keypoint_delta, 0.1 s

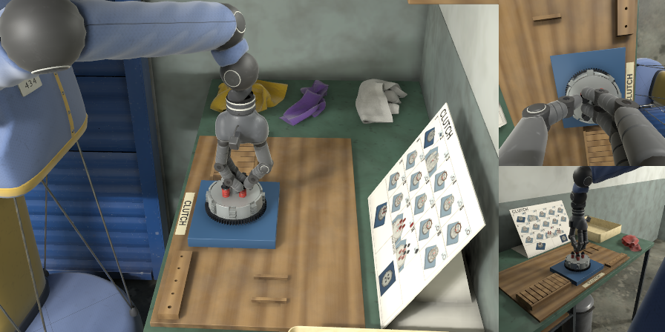R -36 876 1257, 0 100 1, -97 0 25, 0, tips 0 -11 176, 15 8 177, -15 9 178. Base. Camera 1805, -2 56 83, 100 3 0

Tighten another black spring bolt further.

R499499498496501491504501507t500509496i500493497m500493497 B500500500
